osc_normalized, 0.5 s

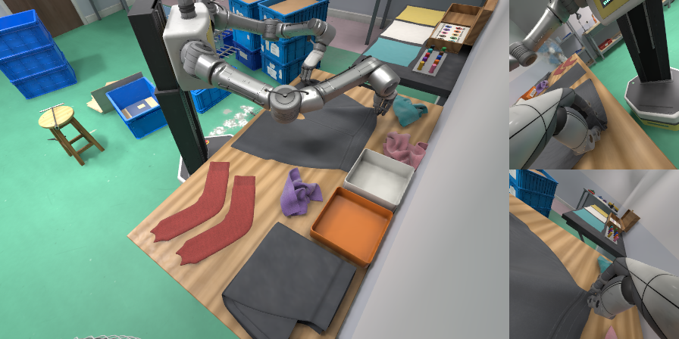R 797 -366 871, 0 0 -100, 74 68 0, 0, tips 19 50 131, 23 65 137, 6 60 136, -11 53 131. L 581 0 815, -3 -4 -100, 68 73 -5, 0, tips 19 -50 128, 24 -66 133, 7 -66 133, -11 -69 131. Base. Camera 262 -1200 1601, 0 63 -78, 99 -8 -7

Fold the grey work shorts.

[0.000, 0.000, 0.000, 0.000, 0.000, 0.000, 1.00, 0.000, 0.000, 0.000, 0.000, 0.000, 0.000, 0.000, 0.000, 0.000, 0.000, 0.000, 0.000, -0.019, -0.021, -0.002, -0.011, 0.008, 0.001, 1.00, 0.007, -0.025, 0.004, -0.005, 0.027, 0.000, -0.005, 0.029, -0.001, 0.000, 0.034, 0.000, 0.000, 0.000, 0.000]
